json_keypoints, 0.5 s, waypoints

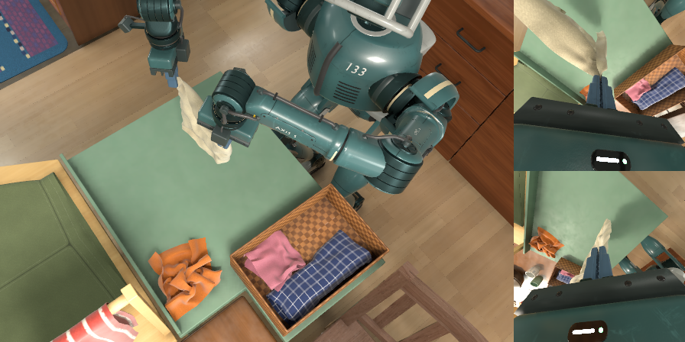R 462 -162 292, 4 12 -99, -71 -70 -11, 2. L 459 27 289, 3 -12 -99, -48 87 -12, 2. Base. Camera 734 437 1212, -28 -31 -91, -79 61 4
{"right": {"points": [456.8, -176.6, 411.0, 469.3, -154.7, 293.2, 453.9, -170.0, 290.8]}, "left": {"points": [454.7, 40.8, 408.0, 453.6, 36.1, 287.6, 464.1, 17.2, 290.2]}, "base": [0.0, 0.0, 0.000]}

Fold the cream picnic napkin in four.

{"right": {"points": [429.6, -186.9, 411.3, 436.5, -165.3, 292.8, 418.5, -183.0, 291.2]}, "left": {"points": [430.6, 31.0, 408.2, 426.2, 28.7, 287.9, 429.3, 9.0, 289.8]}}
